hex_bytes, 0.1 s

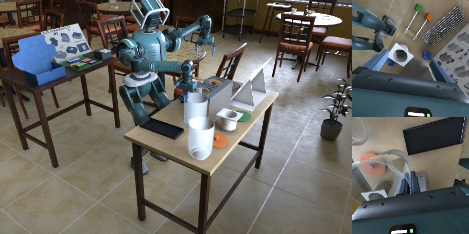R 65 796 1532, -2 100 0, -86 -1 51, 4. L 219 703 2094, 0 100 0, 97 0 -22, 110. Base. Camera 1009, 0 51 86, 100 -1 0

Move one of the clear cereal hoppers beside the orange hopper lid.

7F17E78167FE7FF818FF0800800800800800800000800800800
